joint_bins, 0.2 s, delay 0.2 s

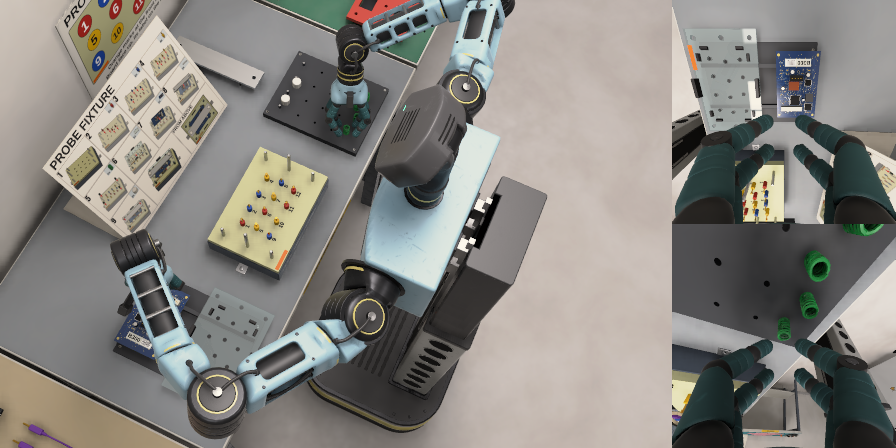R joints 101 89 -127 128 -80 64 6, 293 -259 54, -17 39 -90, -91 -41 0, 22, tips 18 -19 131, 19 19 131, -19 19 131, -19 -19 131. L joints 117 63 -118 106 -80 83 38, 461 299 179, 0 0 -100, 100 -2 0, 22, tips 19 19 131, 19 -19 131, -19 -19 131, -19 19 131. Torso joints 769. Base. Camera 11 568 1672, 12 -34 -93, -91 -42 4

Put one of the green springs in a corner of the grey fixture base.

123 123 125 124 126 120 127 52 128 128 128 128 128 128 128 128 128 128 128 128 128 128 128 128 128 128 128 50 128 128 128 128 128 128 128 128 128 128 128 128 128 128 128 128
